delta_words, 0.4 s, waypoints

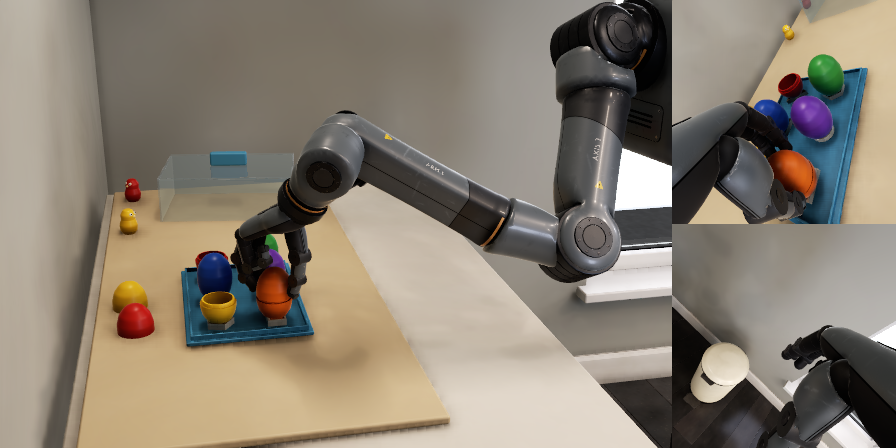R 608 396 1736, 0 100 0, -36 0 93, 96, tips 17 -13 122, 29 106 123, 6 107 125, -18 107 121. L -86 490 1107, 0 100 2, 84 1 -55, 43, tips 16 -17 123, 26 -77 125, 6 -77 124, -13 -42 56. Base. Camera 1386, 0 34 94, 100 1 0

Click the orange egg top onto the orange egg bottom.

R right 0t500500500i500500500r500500500 L down 6 close 15t501485498i499508499m500508498r500500501 B500500500
